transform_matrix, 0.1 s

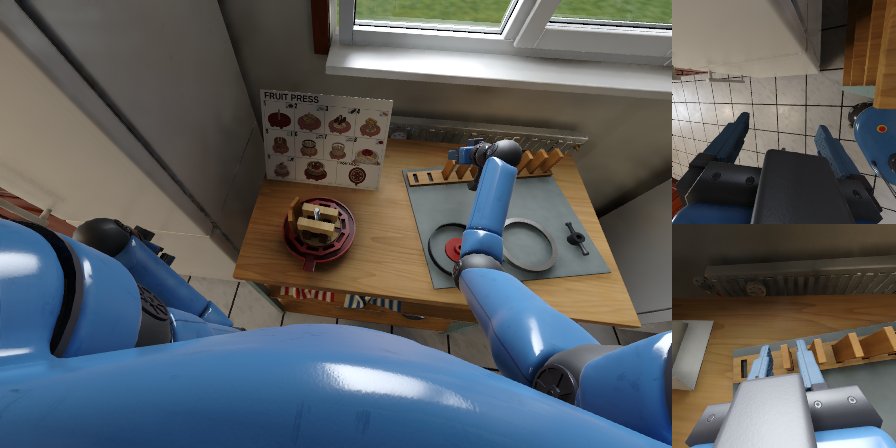R 750 -318 137, 68 14 -72, 21 -98 0, 36. L 287 512 168, 23 33 -92, -21 -90 -38, 94. Base. Camera 94 8 785, 47 6 -88, 12 -99 0
right matrix: 0.703 0.208 0.680 0.750 0.152 -0.978 0.142 -0.318 0.694 0.004 -0.720 0.137; gripper: 0.036
left matrix: 0.950 -0.213 0.230 0.287 -0.282 -0.900 0.331 0.512 0.136 -0.379 -0.915 0.168; gripper: 0.094
base: 0.000 0.000 0.000

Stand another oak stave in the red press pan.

right matrix: 0.703 0.208 0.680 0.751 0.152 -0.978 0.141 -0.317 0.694 0.004 -0.720 0.135
